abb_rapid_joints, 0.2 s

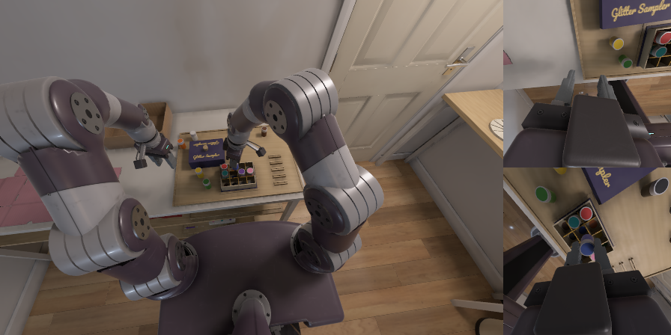R joints -25 17 27 99 12 31 -54, 411 5 136, 7 15 -99, 94 -35 1, 27. L joints 10 13 18 108 0 41 -28, 408 251 179, 1 0 -100, -31 -95 0, 44. Torso joints 705. Base. Camera 9 -8 746, 51 -7 -86, -13 -99 0
T_ROB_R: MoveAbsJ [-25.5,16.9,26.6,99.3,11.8,30.7,-53.7], vmax, fine, tool0;
T_ROB_R: g_MoveTo 27.1;
T_ROB_L: MoveAbsJ [10.0,12.6,17.9,107.8,-0.2,41.2,-28.0], vmax, fine, tool0;
T_ROB_L: g_MoveTo 44.0;
Set_torso [705.3];
Set_base [0.0,0.0,0.0];

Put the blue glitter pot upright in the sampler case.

T_ROB_R: MoveAbsJ [-26.9,18.5,28.6,98.9,15.0,28.3,-59.6], vmax, fine, tool0;
T_ROB_R: g_MoveTo 23.1;
T_ROB_L: MoveAbsJ [10.0,12.7,17.9,107.7,-0.1,41.2,-28.0], vmax, fine, tool0;
